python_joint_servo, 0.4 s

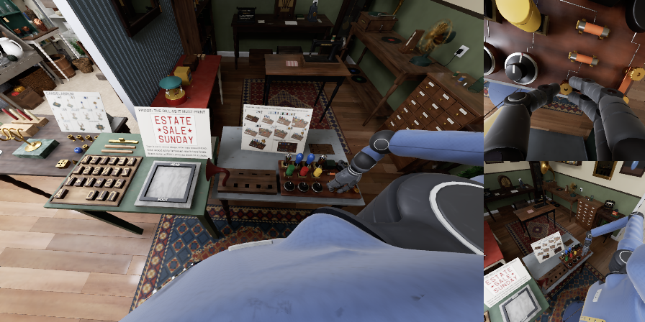R joints 82 101 -120 122 -56 -18 -152, 310 -644 71, -1 0 -100, -22 -98 0, 14, tips 0 -19 178, 15 17 179, -15 18 179. Torso joints 847. Base. Head -20 54. Camera 120 -35 876, 55 -19 -81, -34 -94 -1
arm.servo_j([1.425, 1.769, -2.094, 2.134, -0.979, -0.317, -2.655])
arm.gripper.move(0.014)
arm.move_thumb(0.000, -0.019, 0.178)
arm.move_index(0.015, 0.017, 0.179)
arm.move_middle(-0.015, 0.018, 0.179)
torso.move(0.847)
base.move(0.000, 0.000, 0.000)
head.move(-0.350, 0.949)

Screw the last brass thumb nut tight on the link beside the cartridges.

arm.servo_j([1.477, 1.772, -2.138, 2.125, -0.984, -0.312, -1.883])
arm.gripper.move(0.000)
arm.move_thumb(0.000, -0.011, 0.174)
arm.move_index(0.015, 0.012, 0.176)
arm.move_middle(-0.015, 0.012, 0.176)
torso.move(0.849)
